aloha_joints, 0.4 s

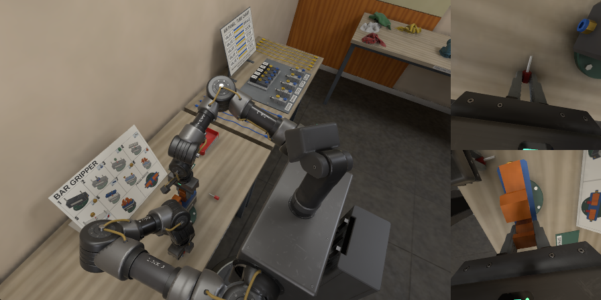R joints 104 4 -110 107 -68 7 100, 448 -40 952, 0 0 -100, 100 3 0, 30. L joints 85 11 -119 123 -66 -20 20, 349 113 815, 0 0 -100, 3 -100 0, 17. Torso joints 755. Base. Camera 103 384 1886, 27 -59 -76, -86 -50 9
[1.491, 0.192, -2.085, 2.139, -1.150, -0.341, 0.348, 0.15, 1.807, 0.077, -1.920, 1.872, -1.192, 0.130, 1.745, 0.27, 0.755, 0.000, 0.000, 0.000]

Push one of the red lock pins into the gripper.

[1.491, 0.193, -2.085, 2.140, -1.150, -0.341, 0.347, 0.09, 1.804, 0.080, -1.920, 1.875, -1.188, 0.123, 1.745, 0.44, 0.755, 0.000, 0.000, 0.000]
